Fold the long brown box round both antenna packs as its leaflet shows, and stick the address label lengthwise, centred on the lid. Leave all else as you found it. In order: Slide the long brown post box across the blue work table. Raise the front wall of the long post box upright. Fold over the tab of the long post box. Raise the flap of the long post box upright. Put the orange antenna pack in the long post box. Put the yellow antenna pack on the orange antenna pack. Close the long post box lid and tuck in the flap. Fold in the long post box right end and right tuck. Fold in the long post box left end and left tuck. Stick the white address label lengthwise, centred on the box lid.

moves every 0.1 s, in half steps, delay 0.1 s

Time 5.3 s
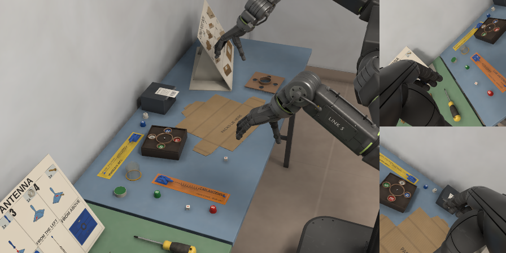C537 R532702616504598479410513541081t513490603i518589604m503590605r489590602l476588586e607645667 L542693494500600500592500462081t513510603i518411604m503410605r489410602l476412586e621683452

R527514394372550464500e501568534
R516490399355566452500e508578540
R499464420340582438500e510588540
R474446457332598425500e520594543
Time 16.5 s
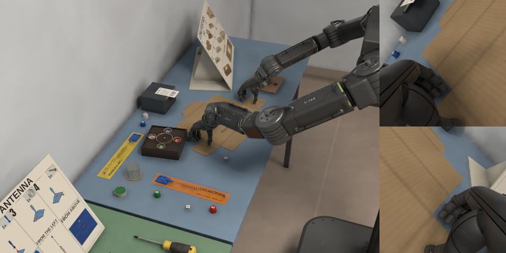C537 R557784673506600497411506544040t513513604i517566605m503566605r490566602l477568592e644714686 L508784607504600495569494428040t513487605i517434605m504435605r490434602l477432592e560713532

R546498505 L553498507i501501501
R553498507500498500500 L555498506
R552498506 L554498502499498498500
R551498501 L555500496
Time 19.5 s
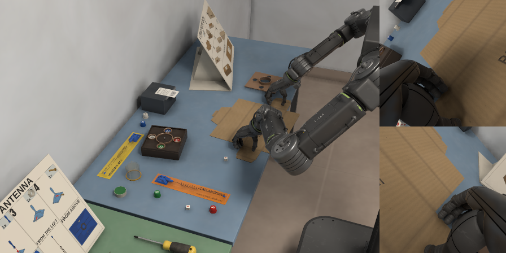C537 R586784668506600498405507530040t513513604i518566605m503566605r490566602l477568592e667707694 L548784595505600496579493439040t513487605i518434605m504434605r490434602l477432592e570722509

R505500484502496499500 L516500478499494498500i500501501
R505500474502494499500e490502500 L522500466502492499500
R506502468500492500500 L525500461502492499500
R505502466499492498500 L524502456500492500500e509494466
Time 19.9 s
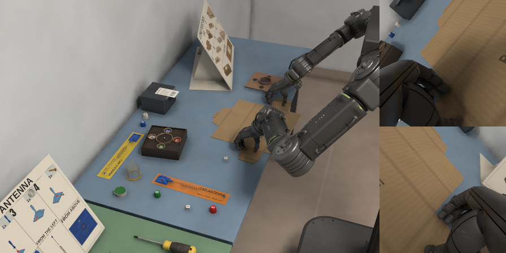C537 R586784666506600499404507528040t513513604i517565606m503566605r490566602l477568592e667707694 L550784593506600496580493441040t513487605i518434606m504434605r490434602l477432592e571722506

R505502464499492498500 L524502456499492498500
R504502462499492498500 L523502455499494498500i499501499
R505502461500492500500i501500500 L523502455499494498500
R504502459500494500500 L522502453500494500500
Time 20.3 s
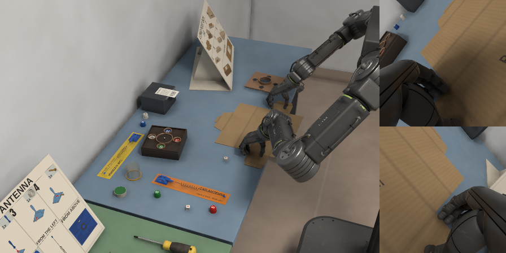C537 R587784660507600499403507524040t513513604i517565606m504566605r490566602l477568592e666708693 L554784585506600496583493445040t513487605i518434606m504434605r490434602l477432592e573721500

R504502459500494500500i501501499 L519500455500494500500
R503502470 L513500467
Li501500500
Ri500501500
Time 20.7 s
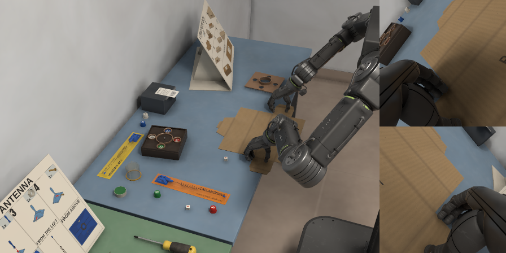C537 R587784654506600499402506520040t513513604i518565605m504566605r490566602l477568592e665711692 L557784578506600497585493448040t513487605i517435605m504434605r490434602l477432592e575719493

hold
Ri500501501
R500496497 L500496497
R492478503 L493474490
R482460503500496500500t500498500i500503500m500501500r500502500l500502500 L487454483500498503500i500499501
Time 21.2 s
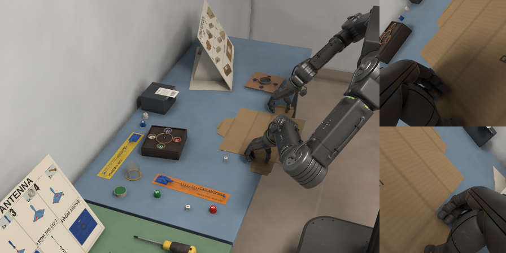C537 R587784654506600499402507520040t513513604i518565605m503566605r490566602l477568592e664711692 L558784577506600496585493448040t513487605i518435605m504434605r490434602l477432592e575719493

R465458484500490503500i500502500 L493454475508498514500i500499500
R452472454500484507500t500497500i500502500m500503500r500503500l500503500 L510470470515500526500
R439486423500480510500i500502500 L526488465521500534500
R434494410501478512500t500498500m500503500r500502500l500502500e431540465 L534496462525500539500
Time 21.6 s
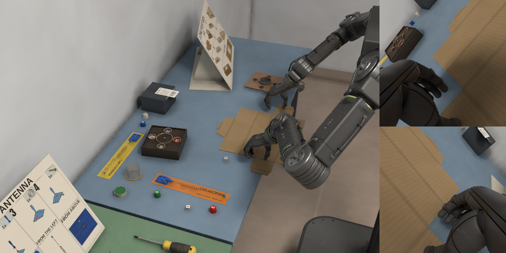C537 R582778651505600499401505515044t513511604i518568605m503567605r490568602l477570592e661710692 L556777574499600500586501448040t513487605i518434605m504434605r490434602l477432592e577716487

R445504424503480510500e440534468 L537502462525500539500
R461514449502486509500m500501500 L538504464525500539500
R482528473 L539504465525500539500e548502464
R494536489 L540502467523502537500
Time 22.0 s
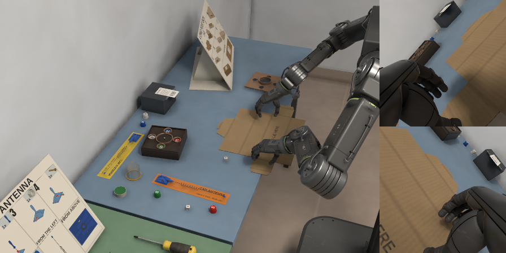C537 R573778639500600500400500505047t512510604i518569605m503570605r490570602l477572592e651716686 L560776569479597512583524450040t513487605i518434605m504434605r490434602l477432592e586716478

R500540497 L530502477516502528500
R503536500
R502522499 L506502498504500505500
hold
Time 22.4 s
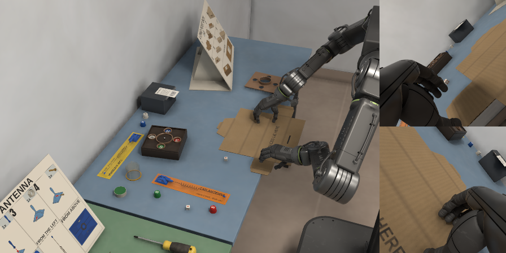C537 R571784637498600500400498503048t512509604i518569605m503570605r490570602l477572592e650719684 L565776564461589523576546453040t513487605i518434605m504434605r490434602l477432592e592716475

R504518502
Rt502501501
L500498500
L501504502
Rt503501501i500501500 L502536509
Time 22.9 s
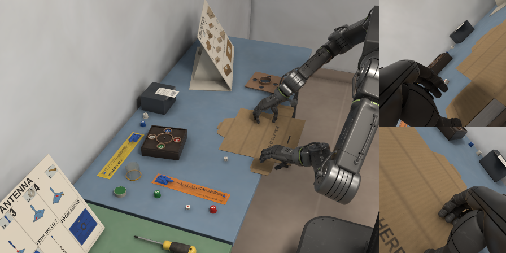C537 R571784637499600500400499503049t511508604i518569605m503570605r490570602l477572592e650719684 L566777564460588524576547454040t513487605i518434605m504434605r490434602l477432592e592717475

L499568518
Rt503501501 L481562525
L464532525
Rt504501501 L466492521
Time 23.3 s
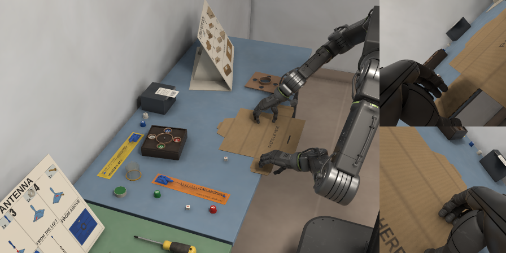C537 R571784637499600500400499502049t511509604i518570605m503570605r490570602l477572592e650719684 L565785566460588524575547454040t513487605i518434605m504434605r490434602l477432592e593722478

L481468515
L494454509
Rt504502501 L502454506t500498500e487484493
L518470497
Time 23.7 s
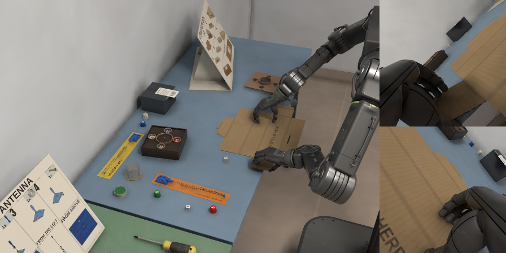C537 R571784637500600500400500502049t512509604i518570605m503570605r490570602l477572592e649719684 L561782569460588524576547454042t513489605i518434605m504434605r490434602l477432592e591721479

L536488485t499495500i500502500m500501500r500505500l500505500
Rt505502501 L556500478t500490499i500504500m500502500r500507500l500506500
R504516502 L571502481t500499500i500500501m499500500r500499500l500499500
R504498502m500500501 L587502489i500499500m500499500r500497500
